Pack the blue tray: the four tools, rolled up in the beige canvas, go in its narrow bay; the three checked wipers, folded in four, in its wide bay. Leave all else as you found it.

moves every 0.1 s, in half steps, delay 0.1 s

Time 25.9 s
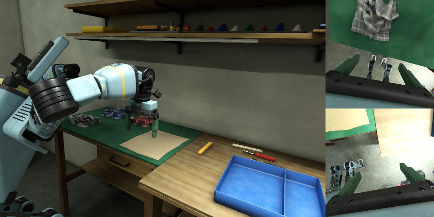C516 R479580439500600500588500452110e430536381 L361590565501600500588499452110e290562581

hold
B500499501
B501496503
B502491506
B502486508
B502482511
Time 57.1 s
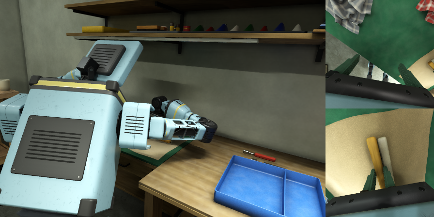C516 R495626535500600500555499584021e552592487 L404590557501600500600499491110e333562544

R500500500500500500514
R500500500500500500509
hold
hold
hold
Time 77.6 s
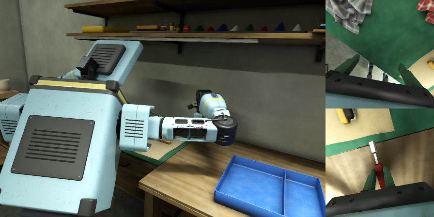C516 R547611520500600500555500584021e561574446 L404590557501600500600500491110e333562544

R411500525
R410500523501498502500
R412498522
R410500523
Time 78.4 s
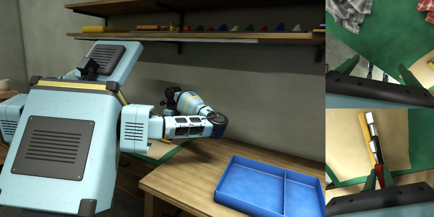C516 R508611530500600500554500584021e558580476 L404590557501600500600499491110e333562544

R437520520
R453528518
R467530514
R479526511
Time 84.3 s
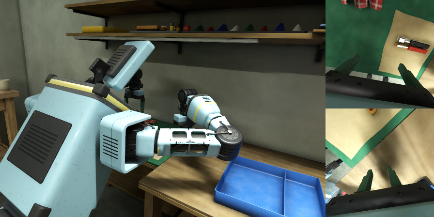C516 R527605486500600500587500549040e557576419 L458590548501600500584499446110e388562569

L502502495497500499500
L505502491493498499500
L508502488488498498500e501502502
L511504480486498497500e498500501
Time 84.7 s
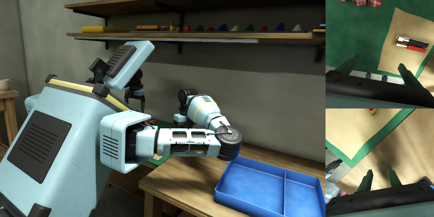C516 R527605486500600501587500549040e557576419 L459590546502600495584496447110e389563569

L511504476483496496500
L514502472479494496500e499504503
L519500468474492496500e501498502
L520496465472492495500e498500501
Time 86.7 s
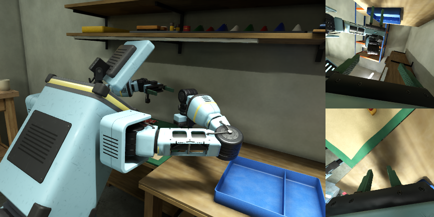C516 R527605486500600500587500549040e557576419 L506553539571493429571504570110e392570570

L562476626426452516500e503518501
L554490633425452517500e503520501
L541500613430456514500e501526502
L528504571440464512500e501536502
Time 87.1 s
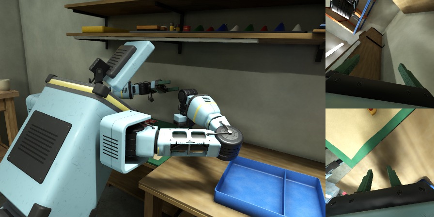C516 R527605486500600500587500549040e557577419 L518550566591474468541553574110e392574570

L516502537451472508500e498544501
L506502524455476506500
L499508522456476508500
L492514523457478512500
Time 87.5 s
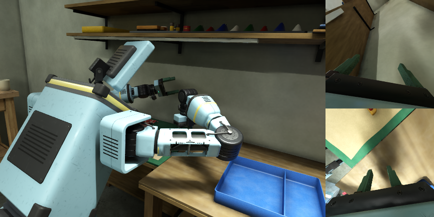C516 R527605486500600500587500549040e557576419 L519551573597474496524580555110e392584570

L487520521458480513500
L480524519460480513500e498548494
L475530519461482514500e497550493
L474534520460482519500e498534494
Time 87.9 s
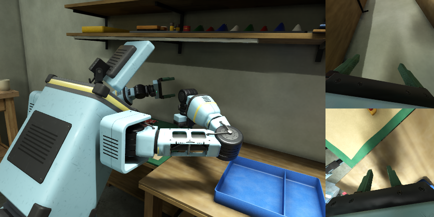C516 R527605486500600501587500549040e557576419 L515556577598487517508595529110e390594569

L480536519457484527500e503510497
L490540513453488533500e511484500
L494542500451494538500e514466503
L489544489450496541500e514460503
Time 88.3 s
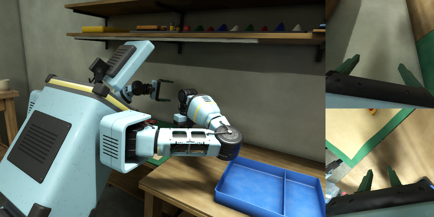C516 R527605486500600500587500549040e557576419 L512565580595518525483598494110e392592569

L482540477453496542500
L474536465457498542500
L467532458460502543500
L463530453462504544500e513458499
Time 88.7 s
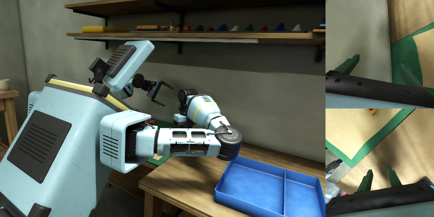C516 R527605486500600500587500549040e557576419 L506573572583554513454580462110e395584569

L463538453466502547500e514460496
L472556464467496551500e527460491
L487570486473488548500e531466487
L494572502481484543500e535470485
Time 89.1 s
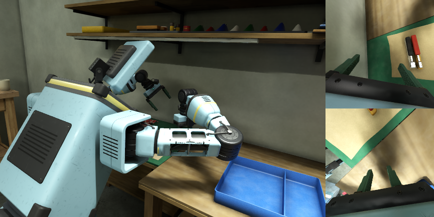C516 R527605486500600501587500549040e557576419 L501585565558581499432548444110e400575567

L492562508485484537500e529478486
L489552509488482533500e529476486
L485544511489482531500e527476486
L485536511492482527500e521482487
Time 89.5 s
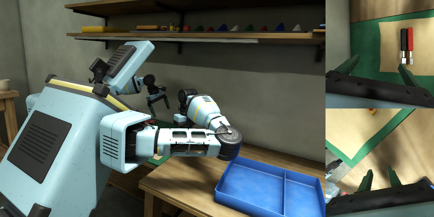C516 R527605486500600500587500549040e557576419 L498597567535593495431523431110e406570564

L483530511493482525500e525484487
L485522511494484522500e521486487
L485516511497486519500e515486489
L487514510498488516500e513484490
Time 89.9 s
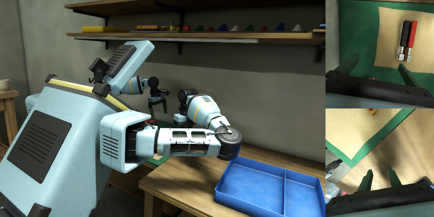C516 R527605486500600500587500549040e557576419 L495603569519598495438508422110e410567561

L489510509497488514500
L489506509498490512500
L492504506499492509500
L493504505499494507500
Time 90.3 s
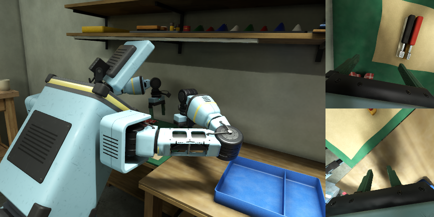C516 R527605486500600500587500549040e557576419 L493604571511599494444501417110e412566559

L495502504500496504500e503490497
hold
hold
L500500500
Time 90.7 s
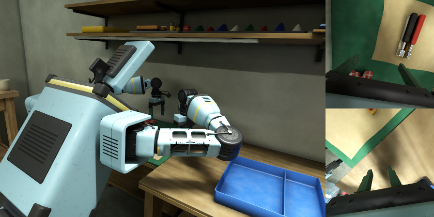C516 R527605486500600501587500549040e557576419 L492605572509599494445500416110e413564559

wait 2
R501502517500496500500e500492511 L500502500501498502494
R503504538501492502500e499488529 L503504501499498503484
R503504558501488502500e499494548 L503508503
R504506572501484502497e495494565 L503510501498500501488
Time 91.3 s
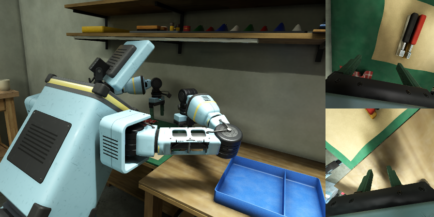C516 R528606491499600501585501553040e557575425 L492605572508599494446499416094e414565558

R504506581501482502500e492484564 L503508501501500502500
R505504585502482504500e488482568 L505508502501500502488
R506506586502480504500e485492572 L505510502499500503500
R504508587501480502500 L504514500499500503489
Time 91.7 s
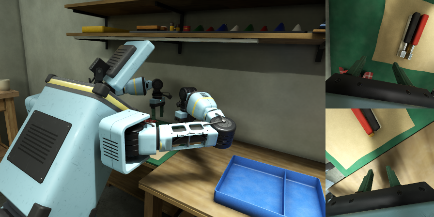C516 R529607510496600500577503564037e555572441 L493607572507600494446498416070e416566557

R505508589503480501500 L504512500
R504508587503480501497 L503510503499500503488
R506506586502482504500 L503510501
R506508586502482504500 L504512500499500503488
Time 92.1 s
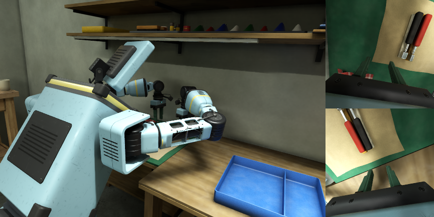C516 R530608529494600500566504575034e548573458 L494610572505600493446496416046e418567556

R504516581503480501500 L503514501
R502524573503480501500e461500558 L503518501
R499538555 L503532501
R497548534 L503544501
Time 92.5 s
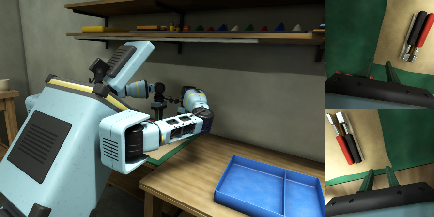C516 R530612546491600500555505583034e540573471 L495614573504600493446496416034e419569555

R497550519 L503542501
R498542510 L502534499
R495532504 L500528500
R497522503 L498520501
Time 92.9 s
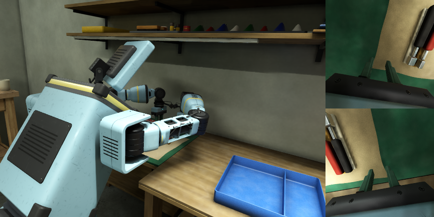C516 R530622550492600500555505583034e539578473 L495623572504600493446496416034e419574556

R499512503
R500504500 L500502500
hold
hold
R499510498500498500500 L503508501501500502500
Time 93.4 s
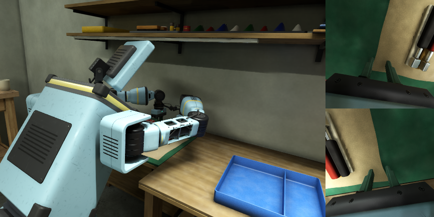C516 R529624550492600500555504583034e539579473 L495624573504600493446496416034e419575556

R499518498 L503516501
R499518498 L503518501
R497514499 L501514502
L500508500
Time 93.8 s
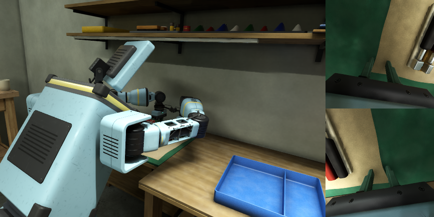C516 R529628550492600500554504584034e539581473 L495627573503600493446496416034e420576556

L500504500
hold
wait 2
R500502500 L500502500
R500504500 L500504500
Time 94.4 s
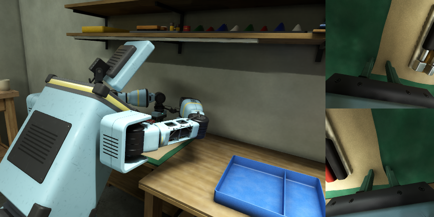C516 R529628550492600500554504584034e539581473 L495628573503600493446496416034e420577556

R499506498 L500504500
R499506498 L500504500
R500506500 L500506500
hold
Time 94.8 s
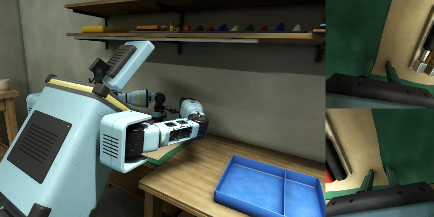C516 R529629550492600501554504584034e539582472 L495629573503600493446496416034e420577556

L500506500498500501500
R500506500498500501491 L499506498498500501491
R498506496 L498506496
R495506493498500501483 L497506493498502501484
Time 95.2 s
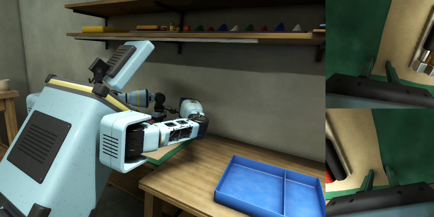C516 R529629550492600501554504584027e539582472 L495629573504600493446496416026e419577556

R493506490 L493506490
R495506493500500500493 L494504492498500501493
R494506492 L494504492
R495506493500500500495 L495506493500498500495
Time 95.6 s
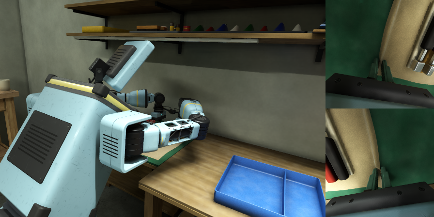C516 R527629548492600501554504584009e540582471 L494629571503600493445496416009e418577557

R494506492 L494506492
R497506493 L496506495498500501500
hold
hold
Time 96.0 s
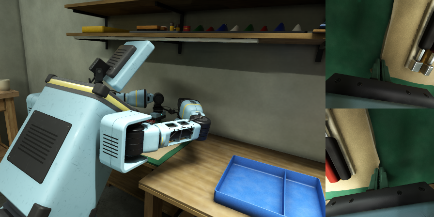C516 R527629547493600501554503584003e541582470 L494629570503600493446496416003e417577558

L497504497
hold
hold
hold
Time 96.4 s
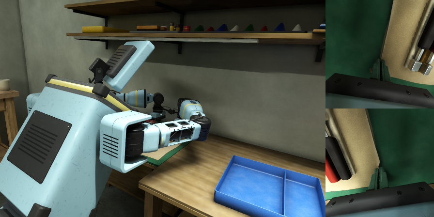C516 R527629547493600501554503584003e541582470 L493629570503600492446495416003e416578558

R498494494 L498494494502500499500
R494482492500500500500 L494480492
R494474492504500498500 L494470492504500498500
R494472492 L494470492504500498500
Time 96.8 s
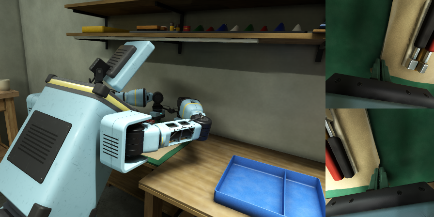C516 R526626545493600502554502584003e542581469 L493625568504600494445497416003e414576559

R494474492502502499500 L494474492504500498500
R492476491504500498500 L493474490503500497500
R491476489504500498500 L493474488505500496500
R493476488504500498500 L492476486
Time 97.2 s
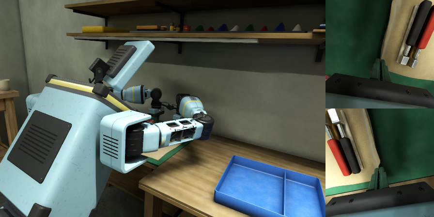C516 R524620543494600504555500584003e544579466 L491619566506600498446502416003e411573561

R490478487506500498500 L490478482504500498500
R489482485505500496500 L489478483506500498500
R489484483505500496500 L488480481505500496500
R488484481506500498500 L487484479505500496500e480482509
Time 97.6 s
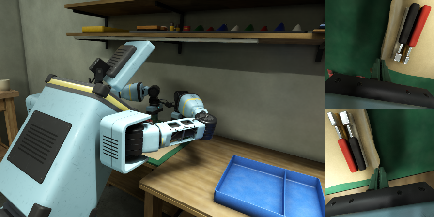C516 R522616540497600508554495584003e546578463 L489615562509600501446506416003e408570563

R488486481506500498500 L485486480506500498500e483482507
R487488479505500496500 L487486479506500498500
R487490479505500496500 L486490478505500496500
R487490479507500497500e509490481 L486490478507500495500
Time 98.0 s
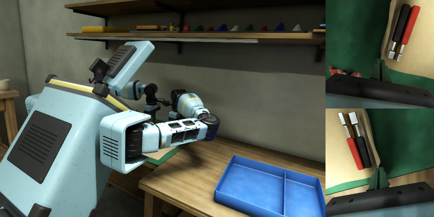C516 R519613535500599512554490583003e548577459 L486612558512599506446511417003e404568565

R485494480509500496500 L484492477508500494500
R487496479508500494500 L484496478508500494500
R487500479508500494500 L486500478508500494500
R487500479512500493500 L486502478512500493500
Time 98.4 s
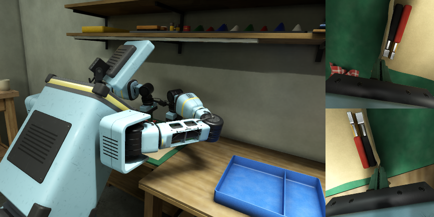C516 R516612531504598519554482582003e550576454 L482611553516598512447519418003e400566566

R487504479515500489500 L486504478515500489500
R489506483517500489500 L487506479515500489500
R489510485517500489500 L488510481517500489500
R489512485517498489500 L489514483519500488500
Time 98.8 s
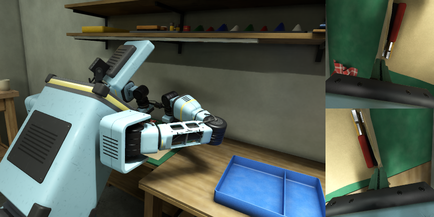C516 R513613527512594532552467579003e552577449 L479612548524594524449534421003e397566567

R490514487517498489500 L489516485519502488500
R493514488517500489500 L490516487518500490500
R493516488519500490500 L492518486518500490500
R493518490518500490500 L493520488517500489500
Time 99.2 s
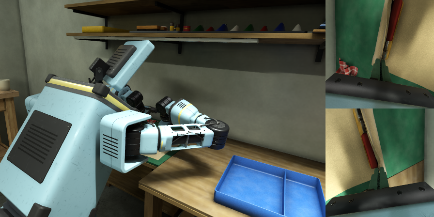C516 R512617524520587544548452573003e554580444 L477616545532587537452549427003e396567568

R494518492515500489500 L493520490515500489500e504500498
R495516493513500490500 L495518493512500493500
R498510494 L498510494507500497500
L499504498
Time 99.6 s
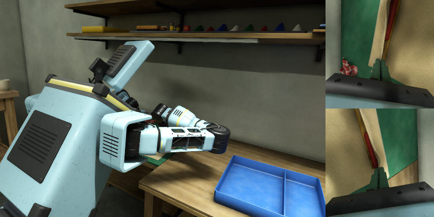C516 R510619522525581553544442568003e554583442 L476619543537581545456558432003e397567567

hold
L501502502500500500500
hold
L500500500
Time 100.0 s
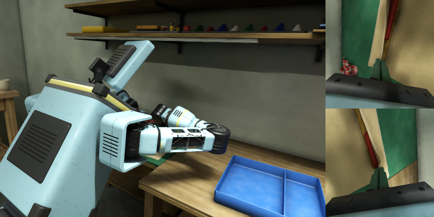C516 R510619522525581553544442568003e554583442 L476619543537581545456558432003e397567567

hold
hold
hold
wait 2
R500504500 L500498500
